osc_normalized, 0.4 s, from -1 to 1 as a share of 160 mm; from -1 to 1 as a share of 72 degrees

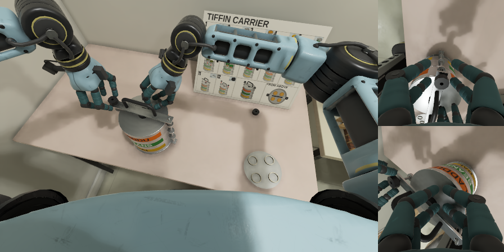R 406 112 175, -12 51 -85, 21 -83 -52, 4, tips 19 -10 131, 19 10 131, -19 10 131, -19 -10 132. L 397 246 194, 0 0 -100, 99 -10 0, 33, tips 19 25 131, 19 -24 131, -19 -25 131, -19 25 131. Base. Head 0 63. Camera 115 1 575, 45 0 -89, 0 -100 0

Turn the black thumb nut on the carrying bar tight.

[0.000, 0.000, 0.000, 0.000, 0.000, 0.000, 0.76, 0.000, 0.000, 0.000, 0.000, 0.000, 0.000, 0.000, 0.000, 0.000, 0.000, 0.000, 0.000, -0.068, -0.031, -0.003, 0.000, -0.003, 0.479, 0.68, 0.000, -0.052, 0.000, 0.000, 0.049, -0.002, 0.000, 0.053, 0.002, 0.000, -0.022, -0.007, 0.000, 0.000, 0.000, 0.000, 0.000]
